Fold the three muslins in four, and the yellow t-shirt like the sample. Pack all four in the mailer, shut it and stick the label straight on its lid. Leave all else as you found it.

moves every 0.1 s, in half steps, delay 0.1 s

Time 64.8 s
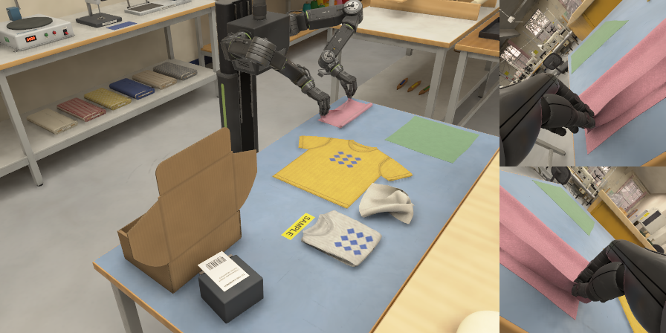C533 R575714679521596481572472437000t511533605i514542605m504541606r490538602l476540592e506637655 L609714718521596482428528563000t513466606i518456606m503462605r490462602l476460592e622640794

R487508509 L487508512
R487506509 L488506511
R485506511 L488506511
R487504509 L488504511
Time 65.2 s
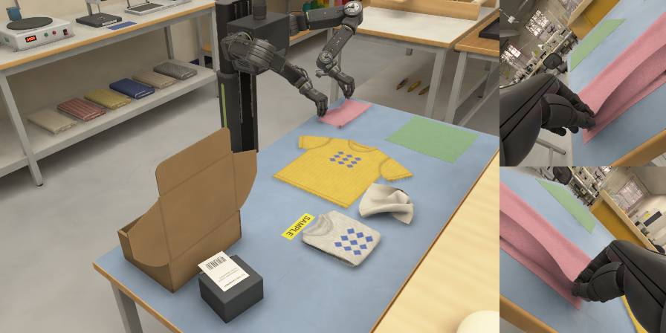C533 R573716681521596482573472437000t511533605i514542605m504541606r490538602l476540592e506639655 L607716721522596482428528563000t513466606i518456606m503462605r490462602l476460592e622642794

R488504508e506500503 L490504510
R491504505 L493502507
hold
R497500503
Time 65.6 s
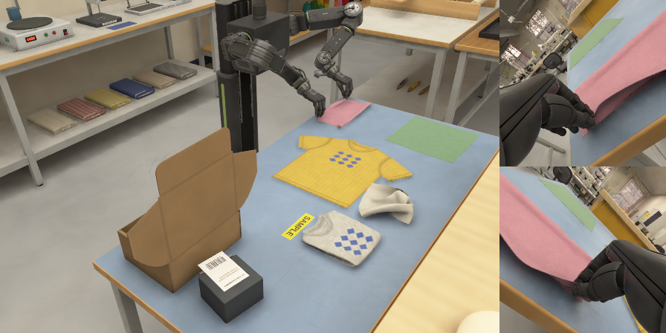C533 R571717682521596481573472437000t511533605i514542605m504541606r490538602l476540592e506639655 L606717722522596482428528563000t513466606i518456606m503462605r490462602l476460592e622643794

L499500501
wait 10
R497498503 L497498503501500501500
R497496503501500501500t503515494i502491497m500498498r499503501l500502500 L497496503t501482494i499509497m500501499r500497500l500498500
R496496504t502503498i503501500m500506500r499507500l499509501 L496496504503500503500t500496498i499499499m500492500r500493500l499490501
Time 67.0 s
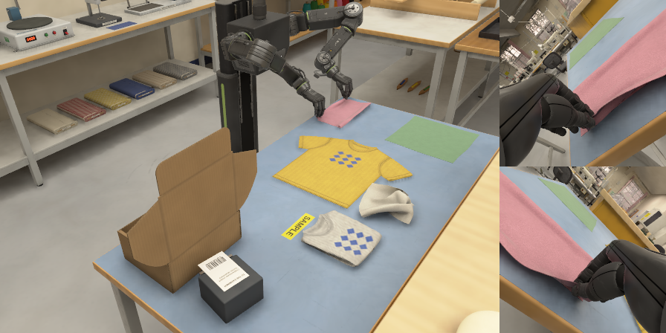C533 R571717682521596482573472437000t511533605i514542605m504541606r490538602l476540592e506639655 L606717722521596482428528563000t513466606i518456606m503462605r490462602l476460592e622643794

R496496504503502503500t501492499i502514501m500511499r499515500l499518501 L496496504t499509498i499490500m500485500r499485500l499484501
R496496504t501489499i501515500m500512499r500515500l500514500 L496496504503500503500t499512498i499487500m500483500r500484500l500485500
R496496504t501489500i501514499m500511500 L494496503t500513498i500486499m500488500e499490499
R496496504503500500500t500494500i500506499r501506500l501504499 L494496503501500504500t500507500i500494499l501495499
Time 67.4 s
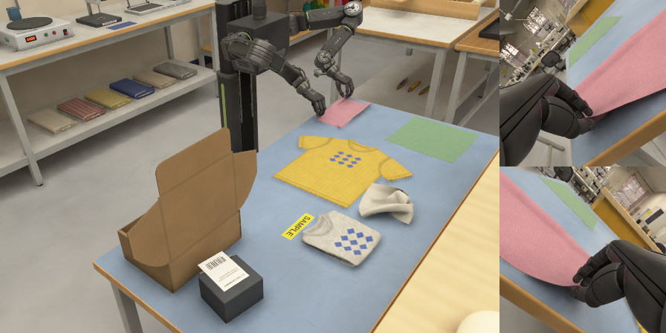C533 R570717683519597483573474436011t512528604i517551606m504551605r489551602l476555593e506639655 L605717723520597484427526564010t513472604i517449606m503449605r489448602l476446593e622642795

R497496503t500498500m500503500 L494496503
R497496503501500501500 Ll501499500
hold
hold
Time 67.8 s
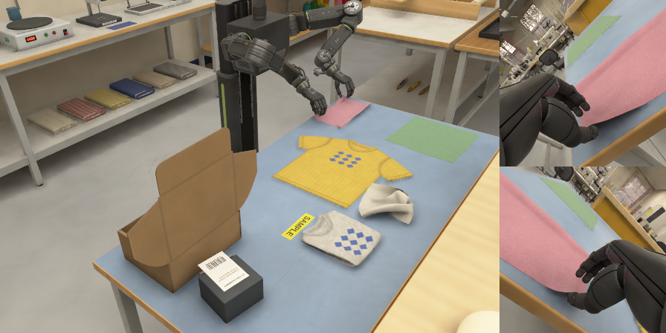C533 R570716683519597484573475436023t513522604i517557605m504557605r490557602l476559592e505638655 L604716723518597484427524564023t513479604i517443605m503443605r490443602l477441592e622641795

hold
hold
R499486501501494501500t500501500i500498500m500499500r500499500l500499500 L499494501501500501500t500498500i500502500m500502500r500501500l500501500
R499472499504488504500t500504499i500499500m499500500 L500486503503500503500t500495499m500501500r500505500l500505500
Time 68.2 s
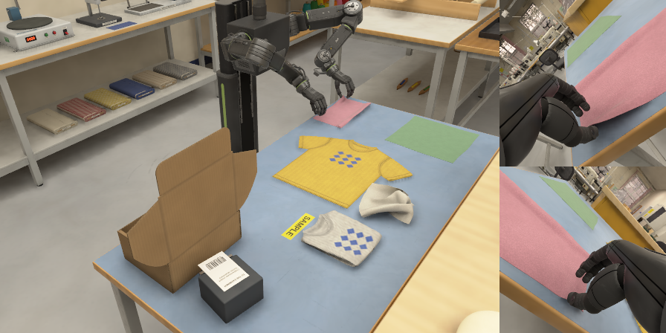C533 R569716683518597484573476436023t513522604i517557605m504557605r490557602l477559592e506638655 L604716723518597484427524564023t513479604i517443605m503443605r490443602l477441592e622641795

R499458496504480507500t501509498i500497499m500499500 L501474504505500506500t500498500m500501500r500501500l500501500
R497452494505474509500t500501500i501500500m500501500 L503462506507500507500
R497456491507468510500t500504500i500497500m500499500e431478488 L505450511508500509500e492456532
R499464490508464512500t501508498i500495499m500497499e428496485 L508442514508500509500t500501500
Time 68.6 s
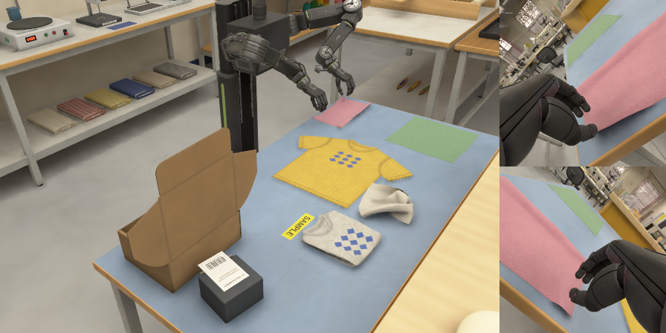C533 R570711683516598487579479442016t513527603i517555605m503556605r490556602l476558592e499633654 L605714724515598486426521564019t513476604i517445605m503444605r490445602l477443592e622638797

R499476490505462509500t500497501i500500501m500499501e433512484 L507450513507500507500
R500488492503460506500i500503501m500500501e445520485 L504466510505500506500
R502496493500460503500e455524487 L504478510504500504500
R503500492500460503500i500501500e464522490 L505480511504500504500
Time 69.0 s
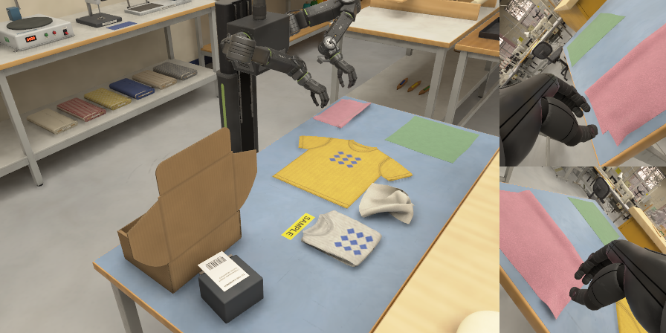C533 R569706681512599494592487464016t513527604i518554605m503555605r490556602l476558592e487633652 L606704726510599491425513565020t513477604i517445605m503444605r490444602l477442592e620630804

R503500492500460503500e469518493 L505480514
R505498490498460504500e477512496 L505480514503500503500
R506498489498460504500e484508498 L505478517503500503500
R507498488498460504500e490504498 L506478519503500503500
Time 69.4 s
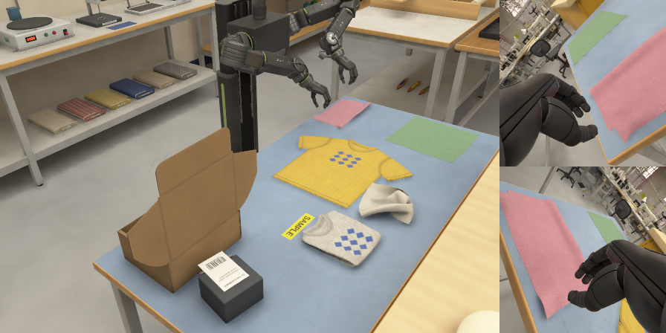C533 R570706680510599497599490488019t513524605i518555606m503556606r490556602l476558592e481636650 L607701728508599493425511565020t513477604i517445605m503444605r490444602l477442592e619628808

R509498486500460503500e497502500 L509476519503500503500
R509498486500460503500e503502500 L509476519503498503500
R510500485498460504500e507504499 L509474522504498504500
R512500483498460504500e511508498 L508474523
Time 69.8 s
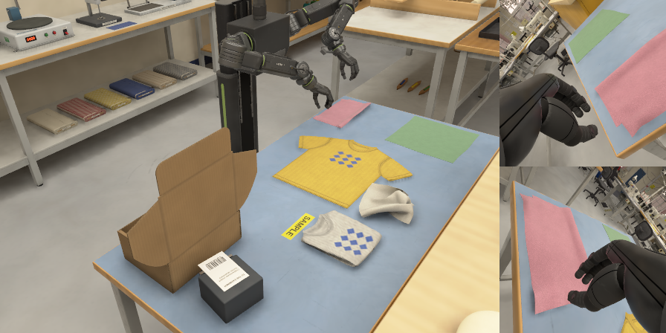C533 R572706677508600499599492513019t513524605i518555606m503556606r490556602l476558592e480637650 L609697731506600495425508565020t513477604i517445605m503444605r490444602l477442592e618627814

R513500482498458504500 L509474524503500503500
R513498482498458504500 L510474526503500503500
R512500481498458504500 L510472526503500503500
R512500481500460503500 L510472526503500503500
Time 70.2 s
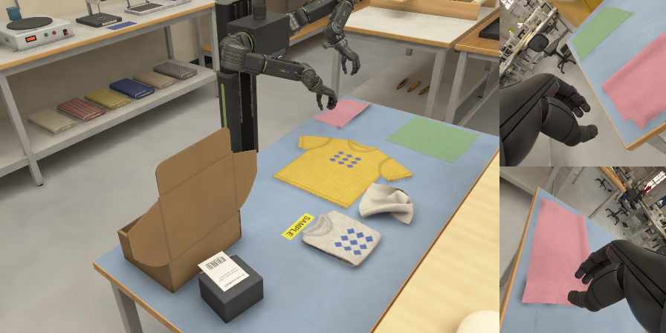C533 R574706673505600500592496538019t513524605i518555606m503556606r490556602l476558592e482639650 L610692736504600497424505565020t513477604i517445605m503444605r490444602l477442592e616626821

R512500481500460503500 L510472526506500503500
R513500482500460503500 L512472527
R512500483500462503500 L512472527503500503500
R512500483500466503500 L510474526503500503500
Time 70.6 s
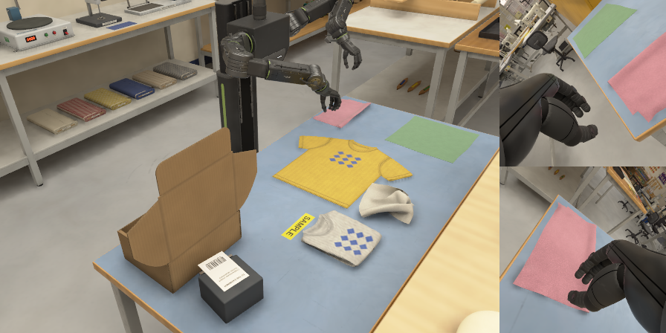C533 R577706670502600500580498560019t513524605i518555606m503556606r490556602l476558592e486646649 L613687740502600499424502565020t513477604i517445605m503444605r490444602l477442592e615626828

R509500486498472504500 L506478521
R506500489497478503500 L504482516501500501500
R503500494499486501500
Re511496503 L500494506
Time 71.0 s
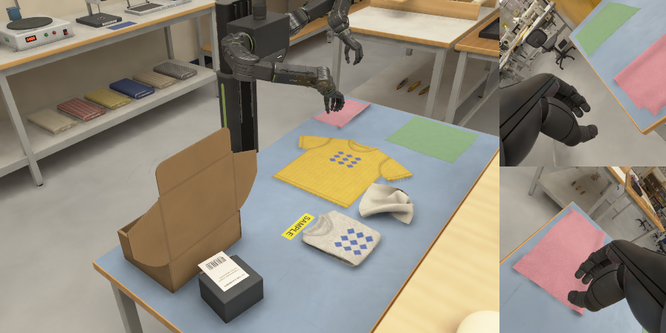C533 R578706667500600500567500574019t513524605i518555606m503556606r490556602l476558592e492649649 L614683744501600500424501565020t513477604i517445605m503444605r490444602l477442592e613628833

Le499496499
hold
hold
hold
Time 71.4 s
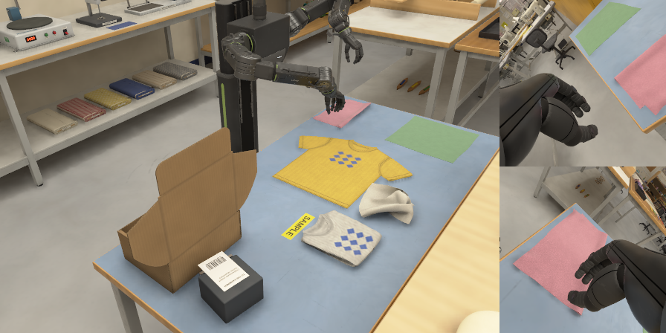C533 R579706667500600500565500576019t513524605i518555606m503556606r490556602l476558592e493648650 L615682745500600500424500565020t513477604i517445605m503444605r490444602l477442592e613628834

R497500503500506500500 L496504496
R496500507500514500500 L495510491
R491498511500522500500 L492516486
R490498512499528499500 L488522481
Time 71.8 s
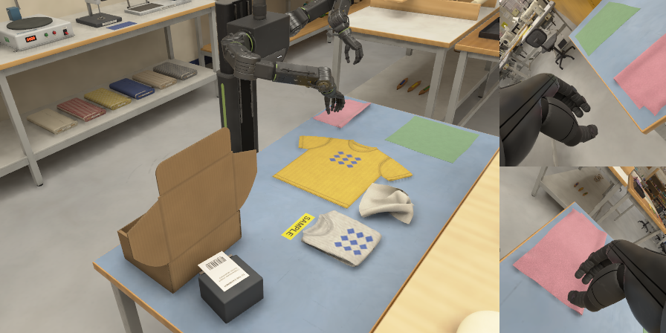C533 R579706667500600500568500573019t513524605i518555606m503556606r490556602l476558592e492648650 L614683744500600500424500565020t513477604i517445605m503444605r490444602l477442592e613627833

R488500514499534499500 L485526478
R487500515500538497500 L484528477
R487498518501540499500 L485528475
R487498518501540499500 L485530475
